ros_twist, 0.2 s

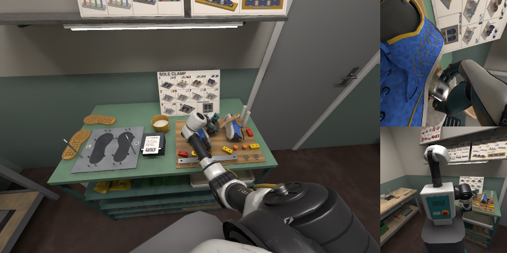R 491 -473 79, -35 -64 -69, 88 -48 1, 45, tips 16 16 124, 24 76 125, 7 76 126, -10 43 56, -22 41 51. Base. Head -30 45. Camera 65 -44 670, 61 -35 -71, -50 -87 0

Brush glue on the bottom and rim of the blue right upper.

twist: {linear: {x: -0.056, y: 0.005, z: -0.009}, angular: {x: 0.00, y: 0.00, z: 0.00}}
gripper: {position: 0.030}
thumb: {thumb_x: 0.000, thumb_y: 0.000, thumb_z: 0.000}
index: {index_x: 0.000, index_y: 0.000, index_z: 0.000}
middle: {middle_x: 0.000, middle_y: 0.000, middle_z: 0.000}
ring: {ring_x: 0.000, ring_y: 0.000, ring_z: 0.000}
little: {little_x: 0.000, little_y: 0.000, little_z: 0.000}
cmd_vel: {linear: {x: 0.000, y: 0.000}, angular: {z: 0.00}}
head: {pan: 0.00, tilt: 0.00}
